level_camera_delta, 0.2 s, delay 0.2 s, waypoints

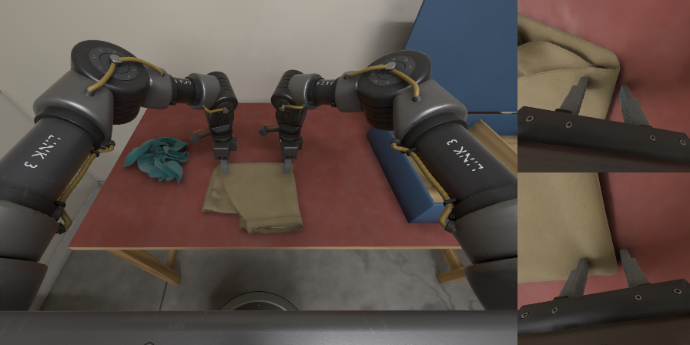R 98 558 474, 1 99 -12, -1 12 99, 50. L -117 559 470, 0 99 -13, -1 13 99, 50. Base. Head 0 52. Camera 577, 0 79 62, 100 0 0

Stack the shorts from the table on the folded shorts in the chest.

R500502500500501501500 L500502500501500499500 B500500500 E501500
